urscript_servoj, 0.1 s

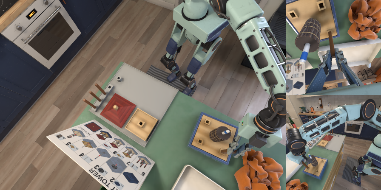R joints -52 56 22 50 -40 60 53, 461 628 200, 41 18 -90, -42 91 0, 12. Torso joints 405. Base. Camera 679 473 879, -13 -35 -93, -78 62 -13
servoj([-0.9046, 0.9701, 0.3898, 0.8766, -0.7008, 1.0391, 0.9191])
rq_move(233)
set_torso([0.405])
set_base([0.000, 0.000, 0.0000])

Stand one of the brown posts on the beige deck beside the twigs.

servoj([-0.9043, 0.9700, 0.3886, 0.8816, -0.7015, 1.0344, 0.9218])
rq_move(198)
